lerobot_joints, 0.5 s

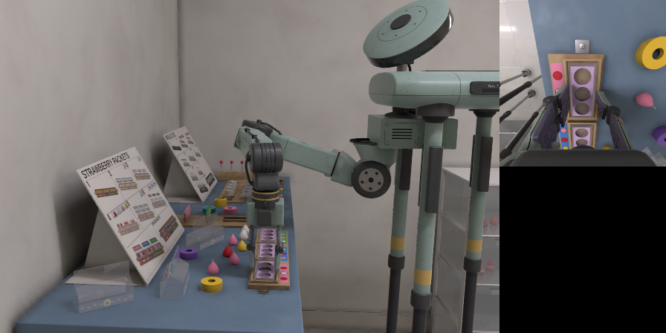R joints 11 107 -86 114 108 -90 13, 524 314 45, 0 -5 -100, 100 0 0, 45. Torso joints 592. Base. Camera 491 1389 447, 6 -98 -16, -100 -7 1
{"j1.pos": 11.1, "j2.pos": 106.7, "j3.pos": -85.5, "j4.pos": 113.6, "j5.pos": 107.7, "j6.pos": -90.2, "j7.pos": 12.6, "grip.pos": 38, "t1.pos": 592.4, "forward.pos": 0.0, "left.pos": 0.0, "turn_left.pos": 0.0}

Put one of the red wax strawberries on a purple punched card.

{"j1.pos": 12.3, "j2.pos": 107.5, "j3.pos": -83.4, "j4.pos": 113.2, "j5.pos": 109.3, "j6.pos": -91.8, "j7.pos": 11.6, "grip.pos": 38, "t1.pos": 592.4, "forward.pos": 0.0, "left.pos": -0.1, "turn_left.pos": 0.0}
